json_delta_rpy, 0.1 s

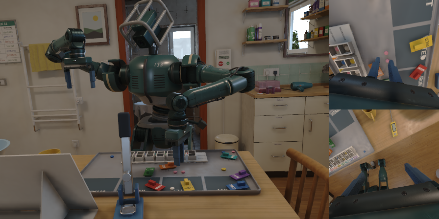R 351 -224 1111, 0 0 -100, 0 -100 0, 110. L 471 235 849, 0 0 -100, 99 -16 0, 24. Base. Camera 1239 435 1191, -94 -30 -19, -29 95 -5

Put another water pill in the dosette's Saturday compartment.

{"left": {"position": {"x": 0.6, "y": 3.0, "z": -5.8}}}
